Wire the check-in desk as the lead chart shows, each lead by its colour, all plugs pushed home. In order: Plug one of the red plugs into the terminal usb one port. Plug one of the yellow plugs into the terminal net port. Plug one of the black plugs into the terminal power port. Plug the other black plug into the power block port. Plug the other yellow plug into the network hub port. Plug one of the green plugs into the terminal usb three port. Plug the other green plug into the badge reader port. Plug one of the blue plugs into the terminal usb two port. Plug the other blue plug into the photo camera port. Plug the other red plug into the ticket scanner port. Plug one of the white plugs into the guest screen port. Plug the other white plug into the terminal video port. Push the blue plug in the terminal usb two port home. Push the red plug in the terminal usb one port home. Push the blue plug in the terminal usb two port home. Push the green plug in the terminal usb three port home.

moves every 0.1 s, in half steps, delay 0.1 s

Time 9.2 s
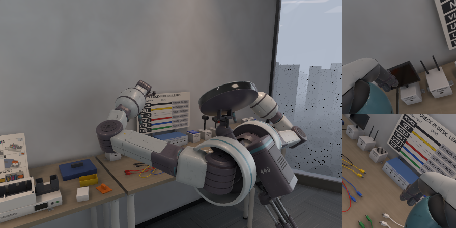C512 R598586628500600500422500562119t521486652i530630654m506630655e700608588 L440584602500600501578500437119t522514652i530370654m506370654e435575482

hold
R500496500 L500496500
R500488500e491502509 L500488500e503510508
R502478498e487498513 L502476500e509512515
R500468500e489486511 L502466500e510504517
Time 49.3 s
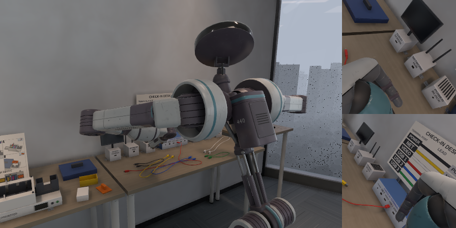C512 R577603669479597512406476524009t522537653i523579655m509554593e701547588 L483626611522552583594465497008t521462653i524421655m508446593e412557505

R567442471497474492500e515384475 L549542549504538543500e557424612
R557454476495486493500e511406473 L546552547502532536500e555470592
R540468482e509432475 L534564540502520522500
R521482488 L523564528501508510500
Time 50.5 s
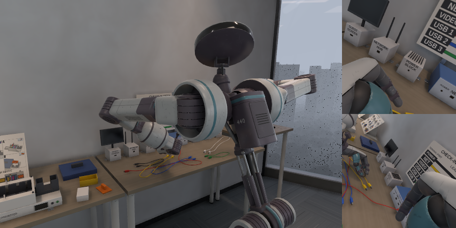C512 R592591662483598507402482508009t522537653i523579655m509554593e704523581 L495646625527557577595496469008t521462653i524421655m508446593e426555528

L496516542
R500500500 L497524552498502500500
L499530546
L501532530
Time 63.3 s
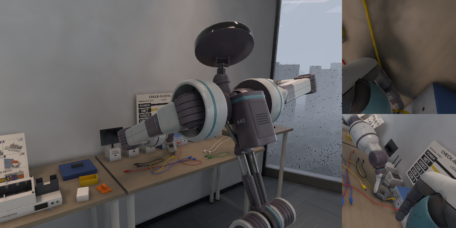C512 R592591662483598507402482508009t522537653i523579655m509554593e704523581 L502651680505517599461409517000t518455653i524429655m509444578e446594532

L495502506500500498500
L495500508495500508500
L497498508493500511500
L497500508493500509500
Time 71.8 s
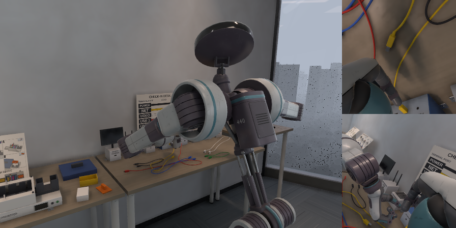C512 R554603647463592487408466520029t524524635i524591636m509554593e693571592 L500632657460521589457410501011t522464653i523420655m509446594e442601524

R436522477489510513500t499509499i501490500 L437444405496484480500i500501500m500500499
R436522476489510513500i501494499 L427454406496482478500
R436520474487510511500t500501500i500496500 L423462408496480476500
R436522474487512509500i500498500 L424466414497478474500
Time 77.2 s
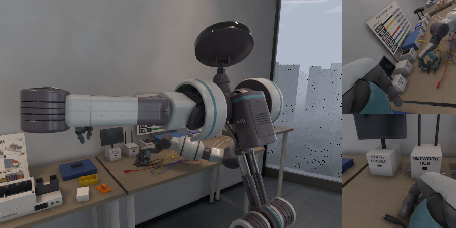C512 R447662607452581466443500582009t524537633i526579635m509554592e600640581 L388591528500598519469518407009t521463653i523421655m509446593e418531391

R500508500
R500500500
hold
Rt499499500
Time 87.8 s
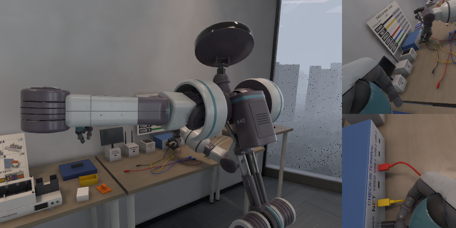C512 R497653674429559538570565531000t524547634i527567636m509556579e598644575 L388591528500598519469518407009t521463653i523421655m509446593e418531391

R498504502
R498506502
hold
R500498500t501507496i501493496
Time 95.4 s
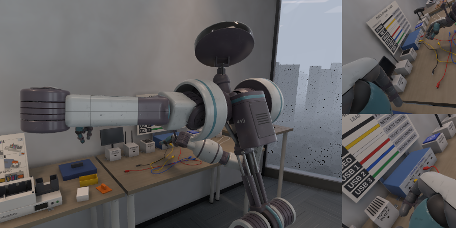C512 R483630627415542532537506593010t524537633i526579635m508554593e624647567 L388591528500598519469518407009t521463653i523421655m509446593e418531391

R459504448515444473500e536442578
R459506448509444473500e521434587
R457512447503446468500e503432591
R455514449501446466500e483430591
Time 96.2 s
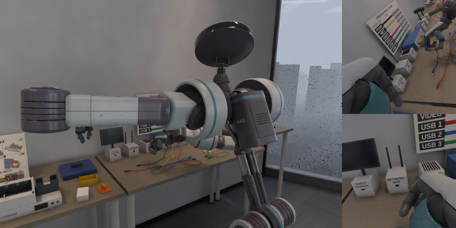C512 R465640602439577479464496593010t524537633i526579635m508554593e623624599 L388591528500598518469517407009t521463653i523421655m509446593e418531391

R481542486499488490500
R491530493
R496516498
hold
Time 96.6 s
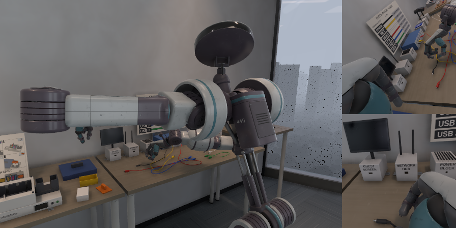C512 R462649599446581475457499590010t524537633i526579635m508554593e617623601 L388591528500598518469518407009t521463653i523421655m509446593e418531391

hold
hold
R490504503
R477510506500498498500
R463522510500496498500
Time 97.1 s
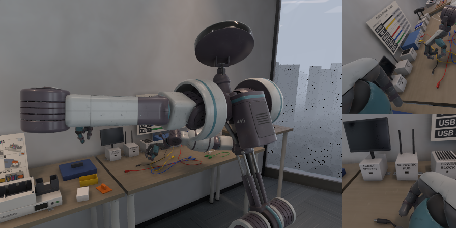C512 R461650599446581475457499590010t524537633i526579635m508554593e615623600 L388591528500598519469518407009t521463653i523421655m509446593e418531391

R453530511500496498500
R457536508500496500500e462506498
R472536503e476506496
R486530499
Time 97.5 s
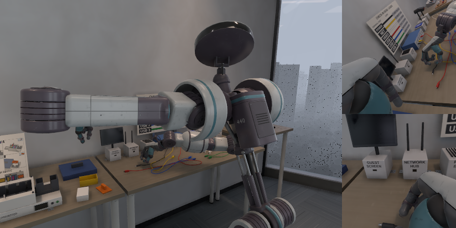C512 R453655601448581473454500589010t524537633i526579635m508554593e608624600 L388591528500598518469517407009t521463653i523421655m509446593e418531391

R494516497500500500500
R500508498
hold
R500502500
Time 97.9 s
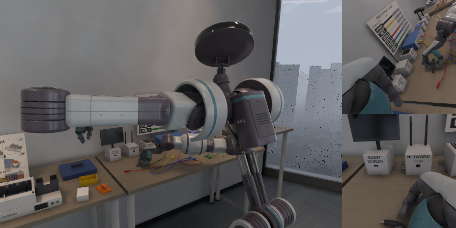C512 R451660601448581473454500589010t524537633i526579635m508554593e606625599 L388591528500598519469518407009t521463653i523421655m509446593e418531391

hold
Rt500499500i500501500
R500502500
R500504502
R500506502i500501500
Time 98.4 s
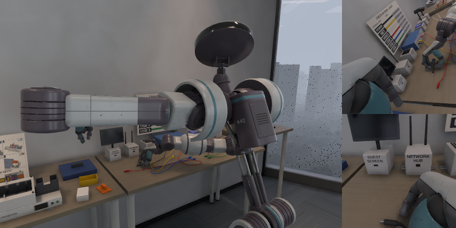C512 R451660601448581473454500589011t524536633i526580635m508554593e607625599 L388591528500598519469518407009t521463653i523421655m509446593e418531391

R500506500
R500506498
R500506500
R500506500
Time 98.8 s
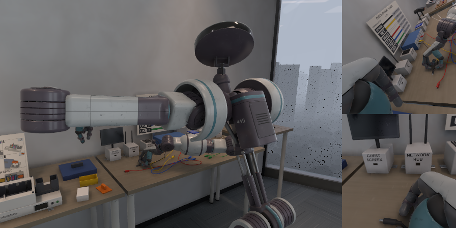C512 R451661601448581473454500589012t524536633i526581635m508554593e607626598 L388591528500598519469518407009t521463653i523421655m509446593e418531391

R500506500
R500508500
R500508500
R500500500
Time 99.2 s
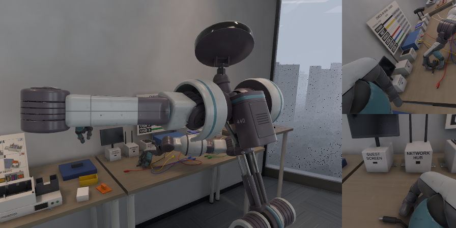C512 R451663601448581473454500589012t524536633i526581635m508554593e607626598 L388591528500598519469518407009t521463653i523421655m509446593e418531391

hold
Rt499499501
hold
hold
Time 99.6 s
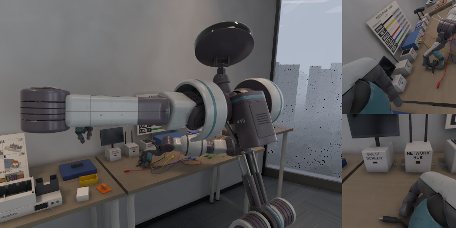C512 R451663601448581473454500589012t524536633i526581635m508554593e607626598 L388591528500598519469518407009t521463653i523421655m509446593e418531391

hold
R498502500i500499500
Rt500504500i500496500
R498504498i500495500
Rt500504500i501495500
R500504500i501495500
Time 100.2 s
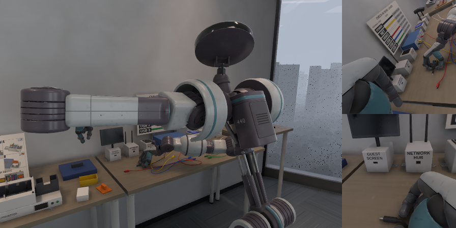C512 R451663601448581473454500589007t525539633i526577635m508554593e606626598 L388591528500598519469518407009t521463653i523421655m509446593e418531391

Ri500495500
Rt499502500i500495500
Rt499503500i500495500
Rt499504500i501495500
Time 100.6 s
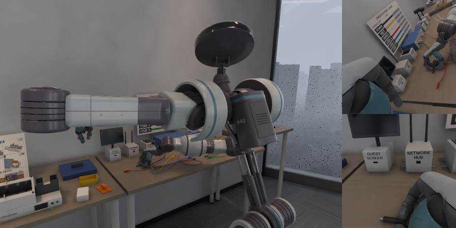C512 R451663601448581473454500589002t525541633i527571636m508554593e606626598 L388591528500598519469518407009t521463653i523421655m509446593e418531391

Rt499504500i501495500
Rt499504500i501496500
Rt499504500i500497500
Rt499499500i500499499
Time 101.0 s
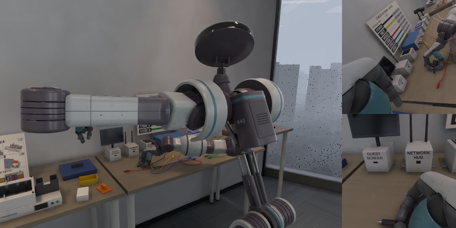C512 R451663601448581473454500589000t525544633i528567636m508554593e606627598 L388591528500598519469518407009t521463653i523421655m509446593e418531391

Rt500504498i501495497m501500498
Rt500508496i502491495m501499496
Rt500511495i502489494
Rt500508497i501492496m500500496
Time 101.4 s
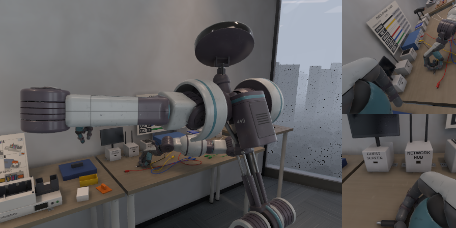C512 R451663601448581473454500589000t525545632i529565635m509554590e606627598 L388591528500598519469518407009t521463653i523421655m509446593e418531391

Rt500509496i501491495m500500496
Rt500510496i501490495m500500496
Ri502490494m500500496
R500502502
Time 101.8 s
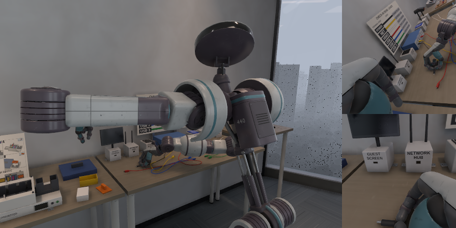C512 R451663601448581473454500589000t525545633i528565636m509554585e606627598 L388591528500598519469518407009t521463653i523421655m509446593e418531391

R500498502t501511495i502490494m500500496
R500488502
R500472504t500509496i501491495m500500496
R503460508498502500500t500506497i501494496m500501497
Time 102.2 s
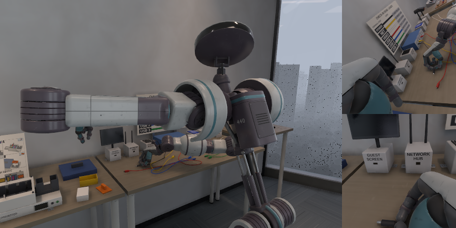C512 R451661601448581473454500589000t525545633i528565636m509554581e606626598 L388591528500598519469518407009t521463653i523421655m509446593e418531391

R507454511494510501500t500505498i501495497
R509452513488520501500m500502499e498496504
R512452519482528502500t500506498i501494497e496502500
R517454528478536502500t501507497i502493496e495508491
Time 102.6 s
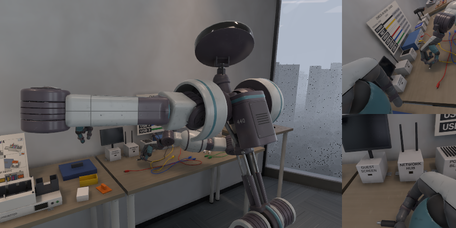C512 R452649605444578473466507594000t524545633i528565636m509556579e606625599 L388591528500598519469518407009t521463653i523421655m509446593e418531391

R525464535476542504500t501508496i502492495e495514485
R528472541476546504500t501509496i502491495e496516483
R530484543474548503500t501510495i501490494e494520479
R530490543473548505500t501511494i501489493e492522477
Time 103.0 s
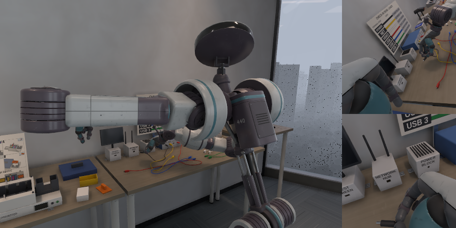C512 R458643613433571479497526597000t525545634i529565636m509556579e606629595 L388591528500598519469518407009t521463653i523421655m509446593e418531391

R530496541473548505500e490524475
R530502539476550504500e485524472
R528504541476550504500e481522472
R528508541476550504500e477520474
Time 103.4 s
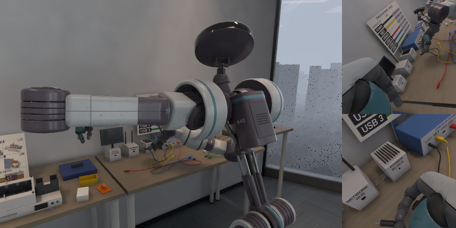C512 R463642621425566490525542587000t525545634i530565636m509556579e605633591 L388591528500598519469518407009t521463653i523421655m509446593e418531391

R528510541476552504500e474520475
R526510541478552504500e468518475
R524516545478550504500e466516477
R521518548478550504500e462512480
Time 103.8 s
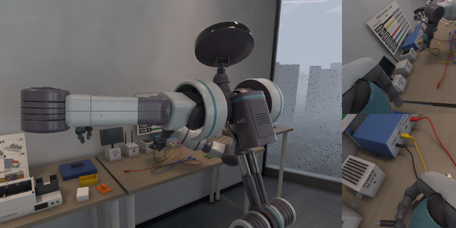C512 R470644633422562509554560559000t525545634i530565636m509556579e598638584 L388591528500598519469518407009t521463653i523421655m509446593e418531391

R517522550480546502500e461508484
R511526547484538500500e463502486
R504530545490528499500e471500493
R500532538494518499500e480498498
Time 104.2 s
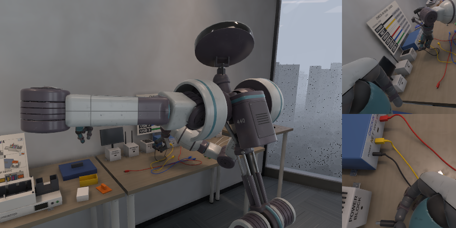C512 R472648642425563521566566536000t525545634i530565636m509556579e593639582 L388591528500598519469518407009t521463653i523421655m509446593e418531391

R497526528
R498514518500504500500
R499508508t500510495i500490494
Rt500507497i499493496
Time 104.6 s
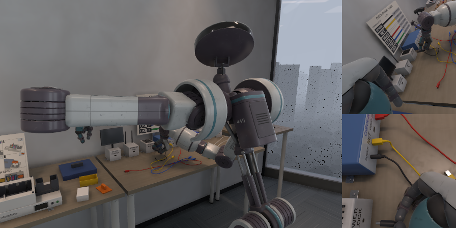C512 R472653648427563525568567530000t525545634i530565636m509556579e590638581 L388591528500598519469518407009t521463653i523421655m509446593e418531391

R500500500t500506497i500494496
hold
hold
R500498504
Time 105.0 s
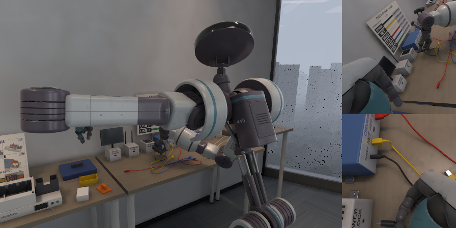C512 R472653648427563525568567530000t524545634i529565636m509556579e590638581 L388591528500598519469518407009t521463653i523421655m509446593e418531391

R497496508
R495492512500498500500
R495492514
R497492512
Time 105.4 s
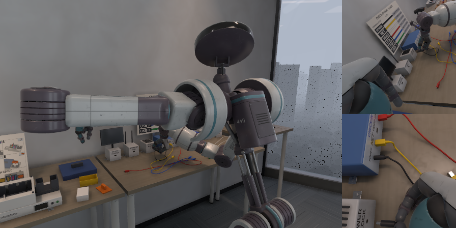C512 R471652650426563524568567531000t524545634i529565636m509556579e589638582 L388591528500598519469518407009t521463653i523421655m509446593e418531391

R497494510
hold
hold
hold
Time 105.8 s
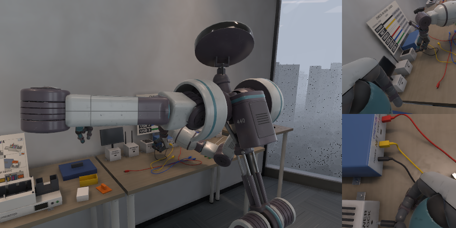C512 R471651652426563524568567531000t524545634i529565636m509556579e588637583 L388591528500598519469518407009t521463653i523421655m509446593e418531391

R500500502
R498500504
R495502506
R495502508
R495502508
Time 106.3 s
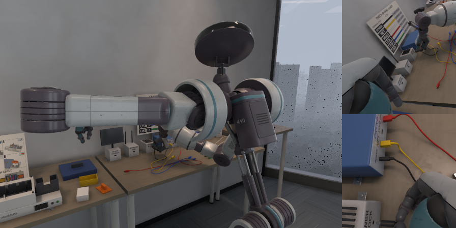C512 R470652653426563524568567531000t524545634i529565636m509556579e587636583 L388591528500598519469518407009t521463653i523421655m509446593e418531391

R495502508
hold
R498504502
hold
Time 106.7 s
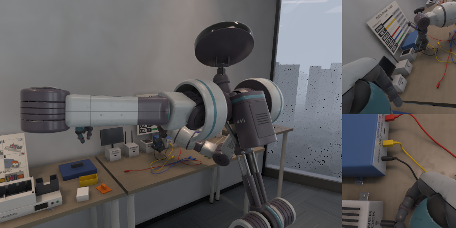C512 R469652654426563524568567531000t524545634i529565636m509556579e586636584 L388591528500598519469518407009t521463653i523421655m509446593e418531391

R498504502
R498504502
R498506500
R498504500
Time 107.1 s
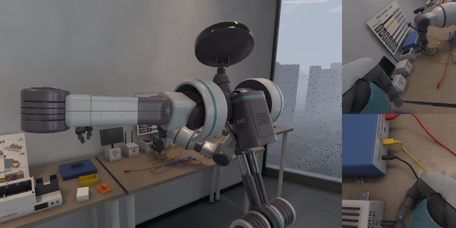C512 R469653654426563524568567531000t524545634i529565636m509556579e586636584 L388591528500598519469518407009t521463653i523421655m509446593e418531391

R498504500
R498504502
hold
R500504502
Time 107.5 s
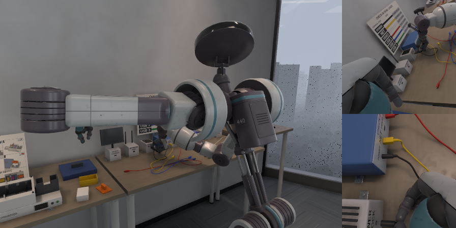C512 R468654654426563524568567531000t524545634i529565636m509556579e585636583 L388591528500598519469518407009t521463653i523421655m509446593e418531391

R500504500
R498504500
R498504500e501496506
R498504502
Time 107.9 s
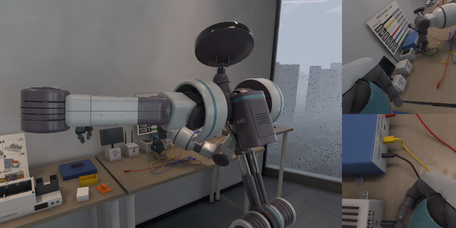C512 R468655654426563524568567531000t524545634i529565636m509556579e585636584 L388591528500598519469518407009t521463653i523421655m509446593e418531391

R498504502
R498504502
R498506502
R498506502
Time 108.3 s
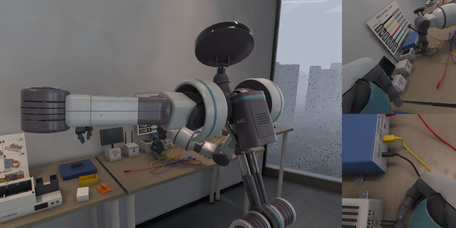C512 R468655655426563524568567531000t524545633i529565636m509556579e586636584 L388591528500598519469518407009t521463653i523421655m509446593e418531391

R500498500
hold
hold
hold
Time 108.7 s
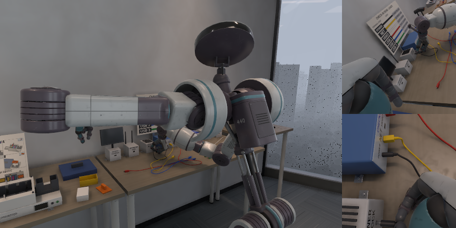C512 R468655655426563524568567531000t524545633i529565636m509556579e585636584 L388591528500598519469518407009t521463653i523421655m509446593e418531391

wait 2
R500498502498500498500
R498494504492500495500
R498492504490500495500
R497492506t501507497i501492496
